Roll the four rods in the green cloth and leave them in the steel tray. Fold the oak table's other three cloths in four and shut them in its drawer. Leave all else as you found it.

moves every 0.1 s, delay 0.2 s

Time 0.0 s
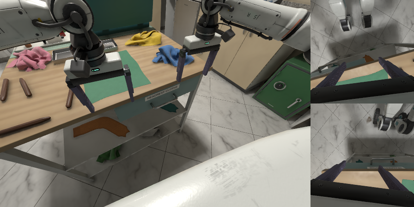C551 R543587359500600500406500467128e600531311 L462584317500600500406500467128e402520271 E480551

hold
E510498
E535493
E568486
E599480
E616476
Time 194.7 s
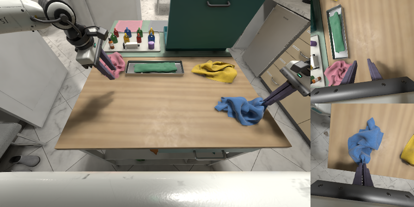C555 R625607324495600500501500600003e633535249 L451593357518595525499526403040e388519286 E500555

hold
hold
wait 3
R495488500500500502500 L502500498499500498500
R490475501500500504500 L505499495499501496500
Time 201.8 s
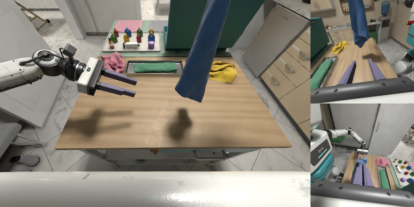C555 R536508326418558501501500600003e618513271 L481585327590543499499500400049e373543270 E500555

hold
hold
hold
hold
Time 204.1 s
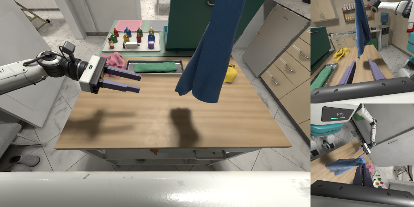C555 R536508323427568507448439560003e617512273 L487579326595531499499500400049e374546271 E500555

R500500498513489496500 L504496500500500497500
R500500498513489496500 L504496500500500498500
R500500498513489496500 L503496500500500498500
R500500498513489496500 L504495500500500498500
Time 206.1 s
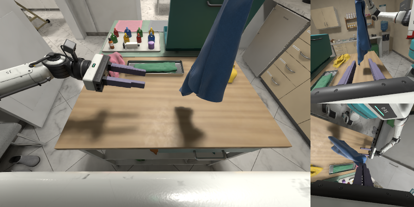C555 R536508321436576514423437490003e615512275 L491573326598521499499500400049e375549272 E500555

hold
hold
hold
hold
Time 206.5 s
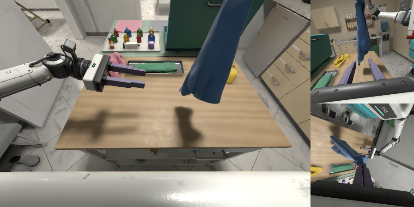C555 R536508321436576514423437490003e615512275 L491573326598521499499500400049e375549272 E500555

hold
hold
hold
hold
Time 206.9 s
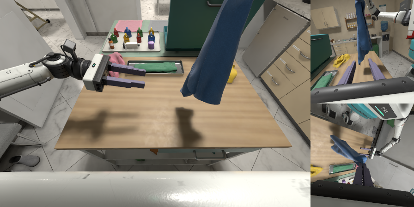C555 R536508321436576514423437490003e615512275 L491573326598521499499500400049e375549272 E500555

hold
hold
hold
hold
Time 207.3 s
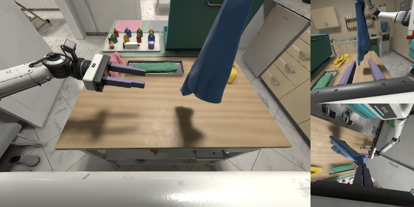C555 R536508321436576514423437490003e615512275 L491573326598521499499500400049e375549272 E500555

hold
hold
hold
hold
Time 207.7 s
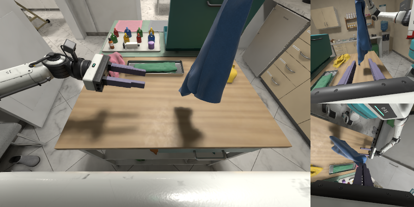C555 R536508321436576514423437490003e615512275 L491573326598521499499500400049e375549272 E500555

hold
hold
hold
hold
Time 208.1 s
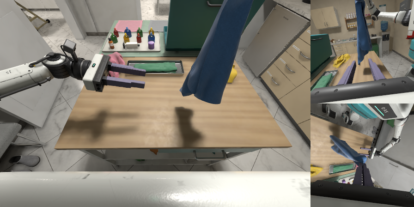C555 R536508321436576514423437490003e615512275 L491573326598521499499500400049e375549272 E500555

L509499492500500500496
L519499484500500500491
L526499478
L530499476500500500486
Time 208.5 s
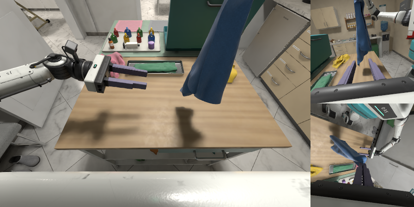C555 R536508321436576514423437490003e615512275 L495573323598521499499500400049e375549272 E500555

L532499475e505496509
L532498476500500500494
L530499481
L528499486
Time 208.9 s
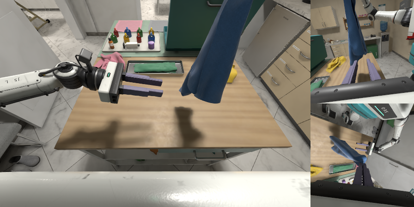C555 R536508321436576514423437490003e615512275 L509572312598521499499500400030e378548276 E500555

L525499492
L523500496
L521500498
L520499499
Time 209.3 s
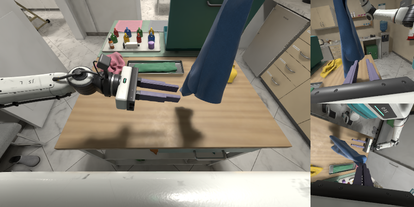C555 R536508321436576514423437490003e615512275 L520572308598521499499500400030e384547283 E500555

L517499499
L513500499
L507500500
hold
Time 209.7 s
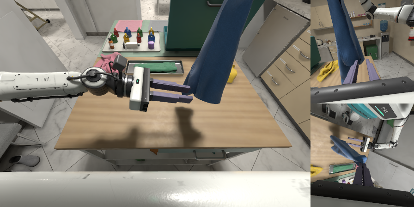C555 R536508321436576514423437490003e615511275 L528572307598521499499500400030e390546289 E500555

hold
L503500499
L507501498
L509501498
L509501498
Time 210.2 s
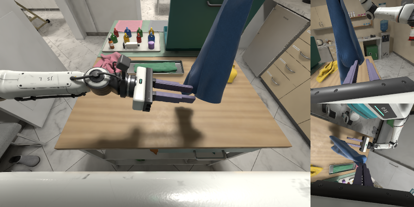C555 R536508321436576514423437490003e615512275 L529572307598521499499500400030e392545290 E500555

L509501499
L510502500
L510502501
L509502501
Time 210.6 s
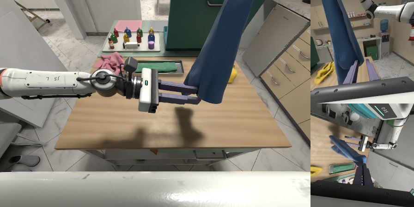C555 R536508321436576514423437490003e615512275 L534572306598521499499500400030e395545293 E500555

L507501501
L506501501
hold
hold
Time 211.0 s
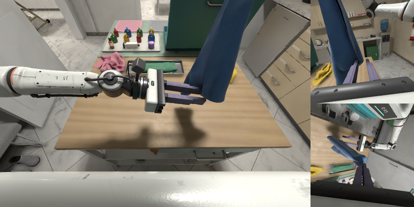C555 R536508321436576514423437490003e615512275 L537573306598521499499500400030e399545295 E500555

L500500500
hold
hold
hold
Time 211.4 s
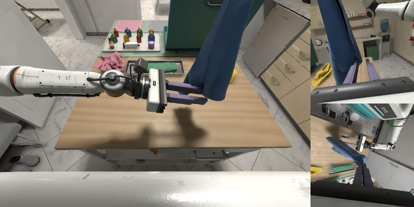C555 R536508321436576514423437490003e615512275 L538573307598521499499500400030e399545295 E500555

hold
hold
hold
hold
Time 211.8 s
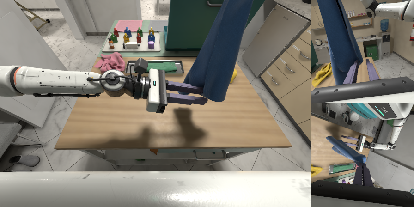C555 R536508321436576514423437490003e615512275 L538573306598521499499500400030e399545295 E500555

hold
hold
L501496500
L502492500
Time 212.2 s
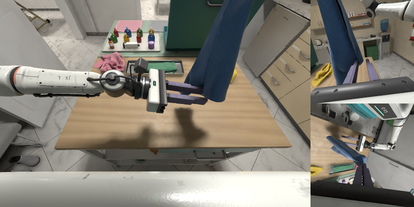C555 R536508321436576514423437490003e615512275 L538573306598521499499500400030e399545295 E500555

L503491500
L504493501
L506495501
L509498501
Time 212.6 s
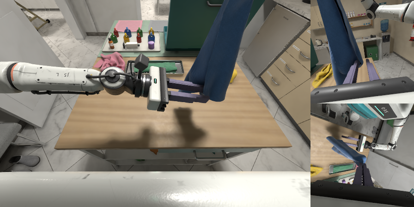C555 R536508321436576514423437490003e615512275 L539570307598521499499500400030e400542296 E500555

L512499502
L514499501
L513500501
L511500501
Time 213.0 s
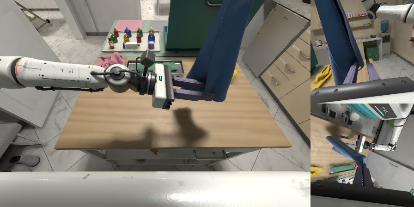C555 R536508321436576514423437490003e615512275 L543569307598521499499500400030e405541299 E500555

hold
hold
L500500501
hold
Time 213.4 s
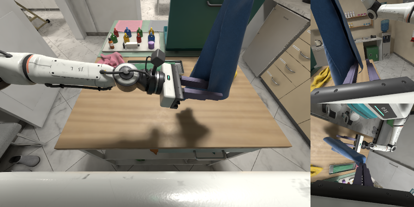C555 R536508321436576514423437490003e615512275 L547569307598521499499500400030e408540300 E500555

hold
hold
hold
hold
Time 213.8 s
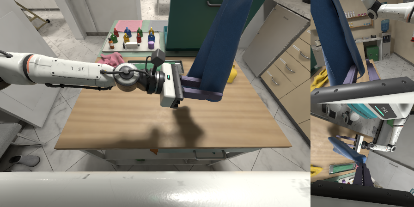C555 R536508321436576514423437490003e615512275 L547569308598521499499500400030e408540300 E500555

hold
hold
hold
hold
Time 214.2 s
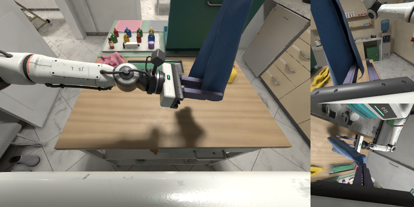C555 R536508321436576514423437490003e615512275 L547569308598521499499500400030e408540300 E500555

hold
hold
hold
hold
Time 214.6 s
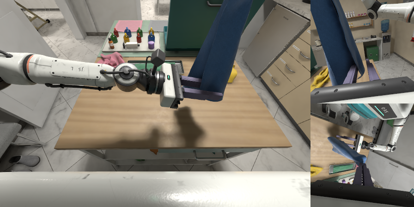C555 R536508321436576514423437490003e615512275 L547569308598521499499500400030e408540300 E500555

hold
hold
hold
hold
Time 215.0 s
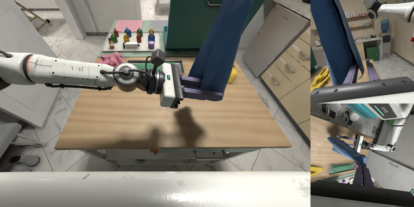C555 R536508321436576514423437490003e615512275 L547569308598521499499500400030e408540300 E500555

hold
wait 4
L497502500500500500497
L494505500500500500494
L492508500
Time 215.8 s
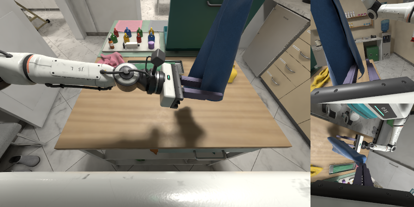C555 R536508321436576514423437490003e615512275 L547569308598521499499500400030e407541300 E500555

L491509500500500500497
L491509500
L491509501500500500497
L493508501
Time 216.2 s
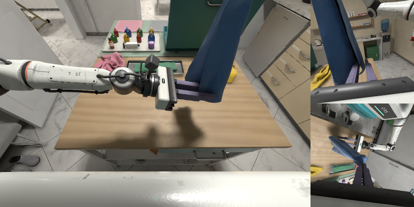C555 R536508321436576514423437490003e615512275 L543573308598521499499500400021e404545298 E500555

L495506500
L497503500
hold
L500500500
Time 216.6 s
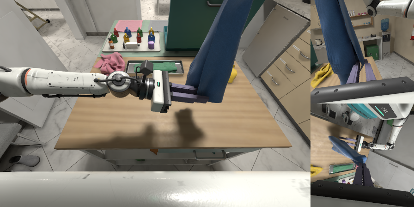C555 R536508321436576514423437490003e615512275 L540576308598521499499500400018e402548296 E500555

hold
hold
hold
hold
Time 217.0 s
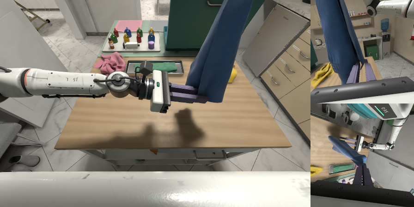C555 R536508321436576514423437490003e615512275 L540576308598521499499500400018e401548296 E500555

hold
L500500501500500500491
L500500502500500500482
L500500503
L500500503
L500499503
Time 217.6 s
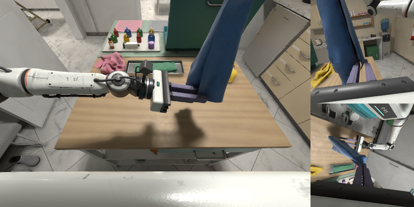C555 R536508321436576514423437490003e615512275 L540576309598521499499500400018e402548296 E500555

L500499503
L500498502
L500498502
hold
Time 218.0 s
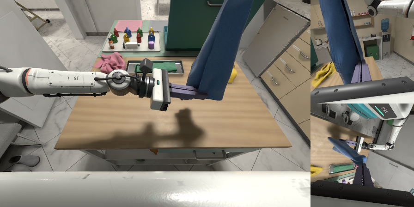C555 R536508321436576514423437490003e615512275 L540575310598521499499500400002e402548296 E500555

hold
hold
hold
hold
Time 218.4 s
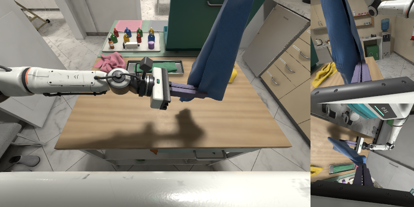C555 R536508321436576514423437490003e615512275 L540575310598521499499500400002e402548296 E500555

hold
hold
hold
hold
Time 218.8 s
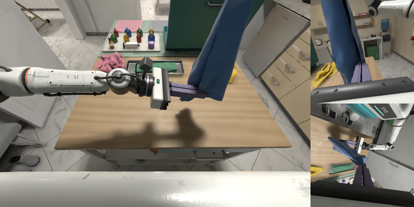C555 R536508321436576514423437490003e615512275 L540575310598521499499500400002e402548296 E500555

R500500500500501500500 L498499500
R500501500497503500500 L490497500500500502500
R500502499494506500500 L480493501500500504500
R499503498492509500500 L473492501500500506500
R499503498491510499500 L469491500500501507500
R499503498489511499500 L465489501500501508500e477464483
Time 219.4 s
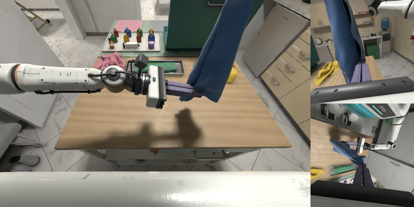C555 R536509321437576513423436499003e615511274 L534573310597525499499500400002e396540294 E500555

R499504498488513499500 L463488502500500509500
R499505498489513499500 L463488501500500509500
R499504498489513499500 L463488500499501509500
R499504498488513499500 L463487501499501509500
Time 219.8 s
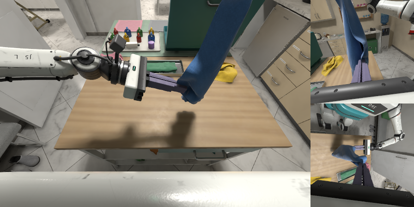C555 R535510320440579512424439524003e614509274 L519567311593536500499500400002e386525285 E500555

R499505498488513499500 L464487502500500509500
R499506498489514499500 L467487502500500510500
R499505498490514499500e500494498 L470486501500500510500
R499506499490513498500e500495498 L472486502500500510500
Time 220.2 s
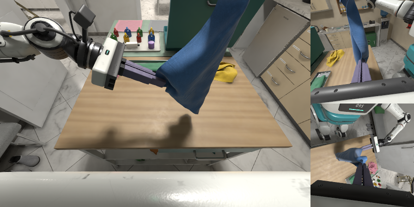C555 R535512319443582509431447549003e613508275 L502562312587549499499500400002e378516275 E500555

R499507498490513498500e499495499 L474486502500500510500
R499508498489513498500 L477485502500500510500
R499508498490514498500 L479483502500500511500
R498509499490514497500 L480482502499501511500
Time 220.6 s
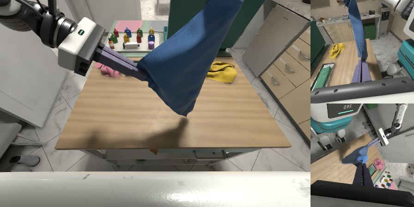C555 R534516318447584507442458570003e613506274 L490556313579561500499500400002e376510268 E500555

R497510498490514497500 L481482503499501511500
R497511498490514497500 L482482503500500511500
R498511498491515497500 L482481502500500512500
R498511498491515497500 L483481502500500512500e511479497
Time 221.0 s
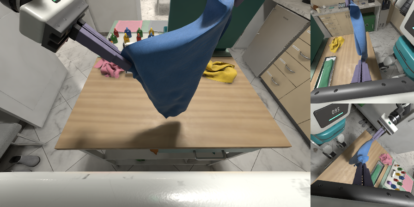C555 R533520317452587505458472586003e612505275 L481548314568573499499500400002e378503266 E500555

R498512499491514497500 L484481503500500511500e512479497
R497512499492514497500 L484482503500500511500
R497511499493513497500 L485483503500500511500
R497510498493512497500 L487484502500500510500
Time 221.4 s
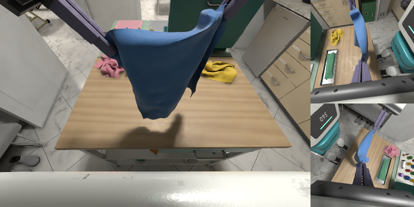C555 R532525317457590503478487597003e611504275 L473539315554584499499500400002e383494265 E500555

R498508498494511497500 L488486502500500509500
R498507499495509497500 L489488502500500507500
R499506500496507498500e498496499 L492490501500500505500
R500504500498504499500 L496495500500500503500
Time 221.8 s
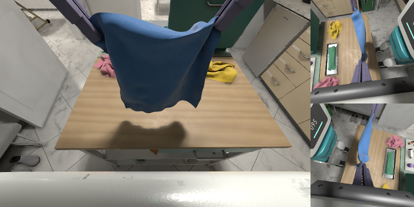C555 R531529316461592501496497600003e609503276 L468532316541591500499500400002e388489266 E500555

hold
L500500500
hold
hold
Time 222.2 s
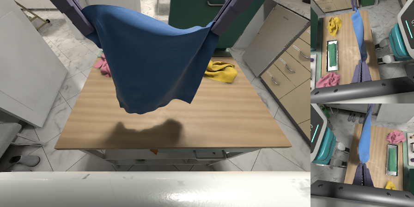C555 R531530316463593500501500600003e609502275 L466530317538593500499500400002e389488266 E500555

hold
hold
hold
hold
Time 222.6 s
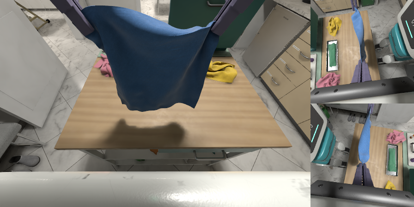C555 R531530316463593500501500600003e609502275 L466530317538593500499500400002e389488266 E500555

hold
hold
hold
hold
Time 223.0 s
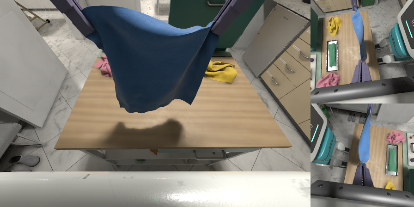C555 R531530316463593500501500600003e609502275 L466530317538593500499500400002e389488266 E500555

hold
hold
hold
hold
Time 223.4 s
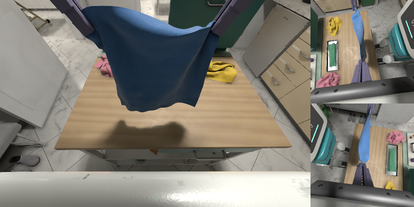C555 R531530316463593500501500600003e609502275 L466530317538593500499500400002e389488266 E500555

hold
hold
hold
hold
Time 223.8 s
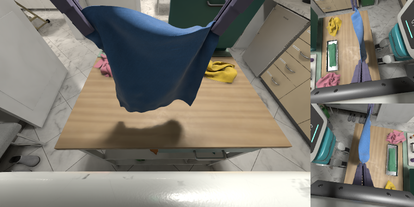C555 R531530316463593500500500600003e609502275 L466530317538593500499500400002e389488266 E500555

hold
hold
hold
hold
